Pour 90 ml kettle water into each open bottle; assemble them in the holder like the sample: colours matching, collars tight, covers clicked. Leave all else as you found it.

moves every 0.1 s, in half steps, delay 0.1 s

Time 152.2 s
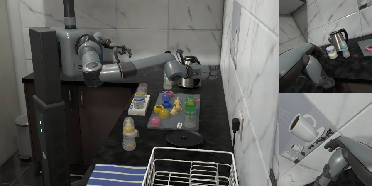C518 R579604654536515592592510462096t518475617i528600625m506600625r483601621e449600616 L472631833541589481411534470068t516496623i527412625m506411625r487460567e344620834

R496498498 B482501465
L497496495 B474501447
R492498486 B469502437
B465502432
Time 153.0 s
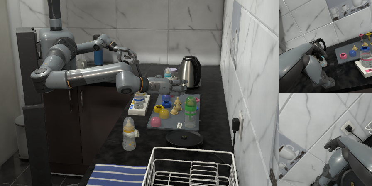C518 R527604590563515577576509436096t518475617i528600625m506600625r483601621e388600594 L481630793533589469406535499068t516496623i527412625m506411625r487460567e360620834

R505500504 B486501476
B495500492
R510502508 L504504507
hold
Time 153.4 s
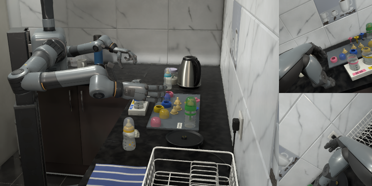C518 R513604580568515572572509431096t518475617i528600625m506600625r483601621e380600592 L481630785531589467406535505068t516496623i527412625m506411625r487460567e362620834

hold
hold
B500500500
Ri500501500
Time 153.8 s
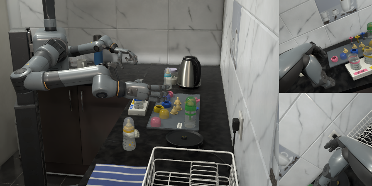C518 R515604581567515573572509431096t518475617i528600625m506600625r483601621e380600592 L481631786531589467406534504068t516496623i527412625m506411625r487460567e362620834

Rt500503502i500503500m500501500r501491501
Rt499507503i500504499m500504500r503462492
Rt499509504i500504499m500505500r504445469
Rt499507503i500503499m500505500r503454453
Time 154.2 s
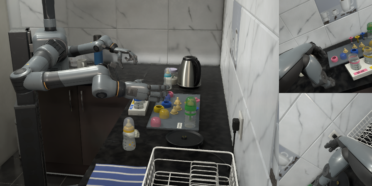C518 R515604581567515573572509431096t517481619i529603624m506603625r485573617e380600592 L481631786531589467406534504068t516496623i527412625m506411625r487460567e362620834

Rr501480457
hold
hold
hold
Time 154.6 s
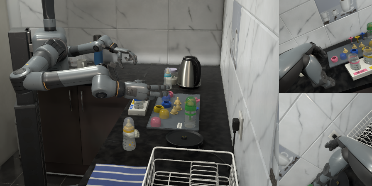C518 R515604581567515573572509431096t517487622i529605624m506607625r487540568e380600592 L481631786531589467406534504068t516496623i527412625m506411625r487460567e362620834

Rr500500499
L499500498
L500502493497502499500
L502504480491508496500
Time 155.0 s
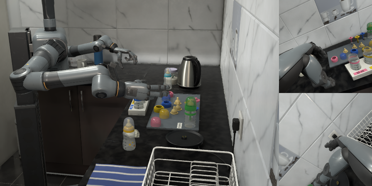C518 R515604581567515573572509431096t517487622i529605624m506607625r487540567e380600592 L481631786531589467406534504068t516496623i527412625m506411625r487460567e362621834

L502508464486512492500
L502508450479514489500
L504504437472518484500
L503500428466520479500
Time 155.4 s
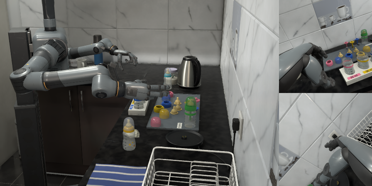C518 R515604581567515573572509431096t517487622i529605624m506607625r487540567e380600592 L482632776533582453409541508068t516496623i527412625m506411625r487460567e362625831

L502494422459516475500
L502486419452512471500
L502478422448508468500
L502472431444500466500
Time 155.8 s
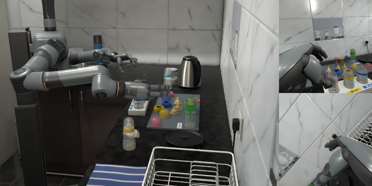C518 R515604581567515573572509431096t517487622i529605624m506607625r487540567e380600592 L483629758540555427420561502068t516496623i527412625m506411625r487460567e362634824

L504470444441488468500
L505472457438478472500e497552441
L506480471440470478500e501544443
L506492482442462489500e504540444
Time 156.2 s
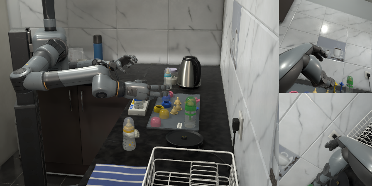C518 R515604581567515573572509431096t517487622i529605624m506607625r487540567e380599592 L484620747559503420440569459068t516496624i527412625m506411625r487460567e362644813

L504508491445456498500e503538442
L503526493450452509500e502536438
L498542492456452520500e504530437
L491556485463456527500e504526441
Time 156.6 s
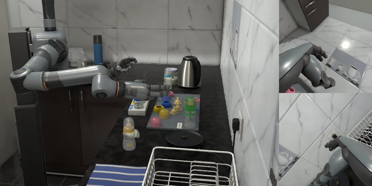C518 R515604581567515572572509431096t517487622i529605624m506607625r487540567e380599592 L486623746581482444457546423068t516496624i527412625m506411625r487460567e363652800

L484564477469460533500e505522443
L478568471474466539500e506518445
L472568465478472541500e505514450
L468562463483478541500e505512455
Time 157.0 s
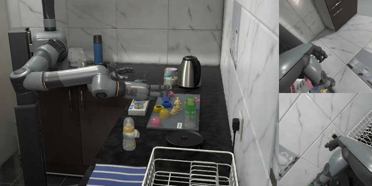C518 R515604581567515572572509431096t517487622i529605624m506607625r487540567e380600592 L482640741597499474475515404068t516496624i527412625m506411625r487460567e364656788

L467554461488484538500e505508462
L469544465492490533500e504506467
L475532471494492525500e503504475
L479524477495496519500e503502482
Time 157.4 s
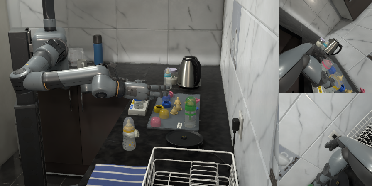C518 R515604581567515573572509431096t517487622i529605624m506607625r487540567e380600592 L476650734596520482481503402068t516496624i527412625m506411625r487460567e365657781

L488512488497498511500e501500490
L495504496
hold
hold
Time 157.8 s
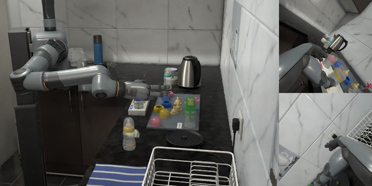C518 R515604581567515573572509431096t517487622i529605624m506607625r487540567e380600592 L473653732595526484483500401068t516496624i527412625m506411625r487460567e365657780

hold
hold
L503500501
hold
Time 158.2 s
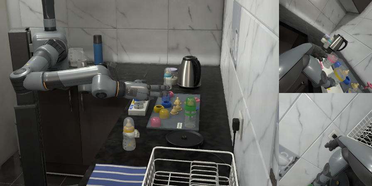C518 R515604581567515573572509431096t517487622i529605624m506607625r487540567e380600592 L474653732595526483483500401068t516496624i527412625m506411625r487460567e365657780

L503500501
hold
hold
hold
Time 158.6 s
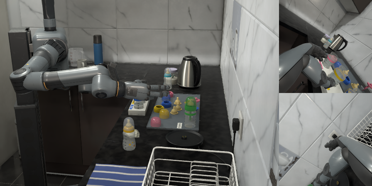C518 R515604581567515573572509431096t517487622i529605624m506607625r487540567e380600592 L474653732595526483483500401068t516496624i527412625m506411625r487460567e365657779

hold
hold
hold
hold
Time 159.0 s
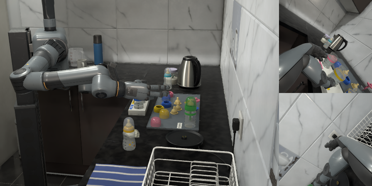C518 R515604581567515573572509431096t517487622i529605624m506607625r487540567e380600592 L474653732595526483483500401068t516496624i527412625m506411625r487460567e365657779

hold
hold
hold
hold
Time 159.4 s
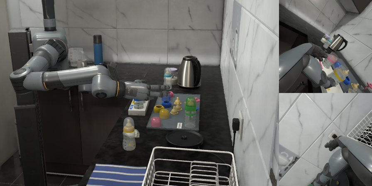C518 R515604581567515573572509431096t517487622i529605624m506607625r487540567e380600592 L474653732595526483483500401068t516496624i527412625m506411625r487460567e365657779

hold
hold
hold
hold
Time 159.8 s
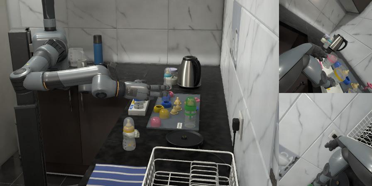C518 R515604581567515573572509431096t517487622i529605624m506607625r487540567e380600592 L474653732595526483483500401068t516496624i527412625m506411625r487460567e365657779

hold
hold
hold
hold
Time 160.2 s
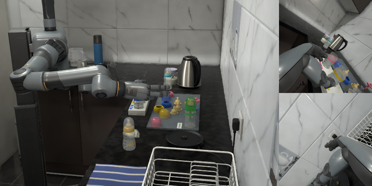C518 R515604581567515573572509431096t517487622i529605624m506607625r487540567e380600592 L474653732595526483483500401068t516496624i527412625m506411625r487460567e365657779

hold
hold
hold
hold
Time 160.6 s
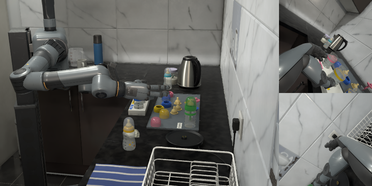C518 R515604581567515573572509431096t517487622i529605624m506607625r487540567e380600592 L474653732595526483483500401068t516496624i527412625m506411625r487460567e365657779

hold
hold
hold
hold
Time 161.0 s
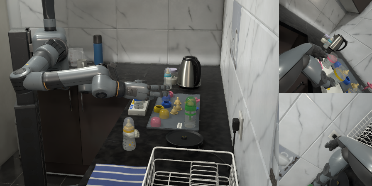C518 R515604581567515573572509431096t517487622i529605624m506607625r487540567e380600592 L474653732595526483483500401068t516496624i527412625m506411625r487460567e365657779

hold
hold
hold
hold
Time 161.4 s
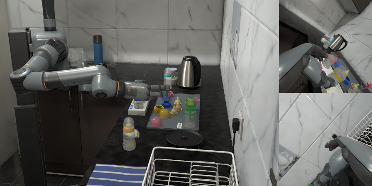C518 R515604581567515573572509431096t517487622i529605624m506607625r487540567e380600592 L474653732595526483483500401068t516496624i527412625m506411625r487460567e365657779

hold
hold
hold
R513506525493494500500t500506502i500499501m500499500
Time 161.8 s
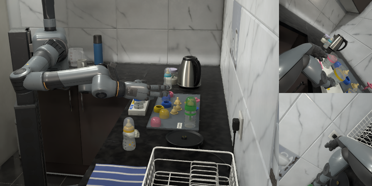C518 R515604581567515573572509431096t517487622i529605624m506607625r487540567e380600592 L474653732595526483483500401068t516496624i527412625m506411625r487460567e365657779

R527512549484490500500t500513502i499493501m500494500
R542518573477484500500t500517502i499488501m500489500
R549522585472482500500t500512500i499488500m500489500
R551524593468480501500t500508499i499489499m500489499
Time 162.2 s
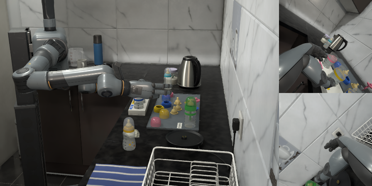C518 R523608595559527576579499439074t517504624i528593625m506597625r487540567e387598591 L474653732595526483483500401068t516496624i527412625m506411625r487460567e365657779

R550524594468480501500t500503500i499491500m500489500e555458490
R550524594469480500500t500504500m500490500e561452493
R552526594469480500500m500495500e572446499
R552526594469480500500t500504500i500498500m500499500e582436504
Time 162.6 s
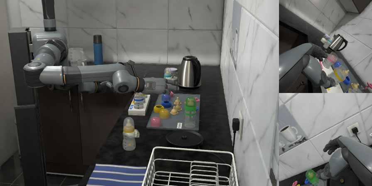C518 R532614613548543576587488452060t517508624i527584625m506585625r487540567e401588590 L474653732595526483483500401068t516496624i527412625m506411625r487460567e365657779

R548524588471480501500t500514499i499493499m500495499r500500498
R536518567476486503500t500501500i500499500m500498500r500500499
R525512546483492503500i500502500m500499500r500500501
R518512538487494501500m500502500r500500501
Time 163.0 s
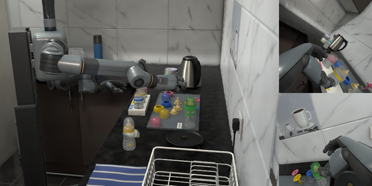C518 R541619630538558572592481467050t517515624i527581625m506582624r487540566e415575593 L474653732595526484483500401068t516496624i527412625m506411625r487460567e365657779

R518508534488494500500e533478513
R520508533487492501500e528496508
R520514541486492504500e528522504
R526514550483492503500
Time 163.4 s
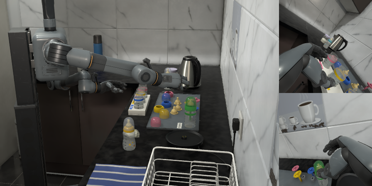C518 R546621638533565568594479474056t517511624i527583625m506584624r487540567e422574595 L474653732595526483483500401068t516496624i527412625m506411625r487460567e365657779

R527518556481490504500
R533518562479490504500
R540522578473488505500
R547528589466488506500
